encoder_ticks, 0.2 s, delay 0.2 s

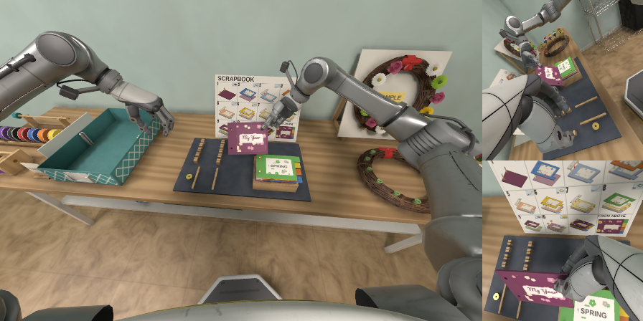R joints 62 53 -45 86 -88 80 -104, 626 -115 199, -38 68 -63, 74 -18 -65, 0, tips 17 43 134, 19 57 136, 7 49 68, -12 47 60. L joints 58 71 -34 114 115 -79 -32, 560 241 247, 0 0 -100, -3 100 0, 36, tips 14 -24 134, 25 -76 135, 7 -77 135, -11 -44 71. Torso joints 672. Base. Head -3 48. Camera 135 -4 569, 67 -3 -75, -5 -100 0
2751,2657,1541,3027,1048,2957,861,0,17,43,134,19,57,136,7,49,68,-12,47,60,2709,2852,1666,3341,3356,1149,1681,36,14,-24,134,25,-76,135,7,-77,135,-11,-44,71,672,0,0,2048,2014,2594

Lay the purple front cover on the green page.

2730,2652,1513,2870,1214,3147,838,0,19,63,125,22,35,126,7,48,68,-12,46,60,2709,2852,1666,3341,3356,1149,1682,36,14,-25,134,25,-76,135,6,-77,135,-11,-44,72,672,0,0,2048,2014,2594
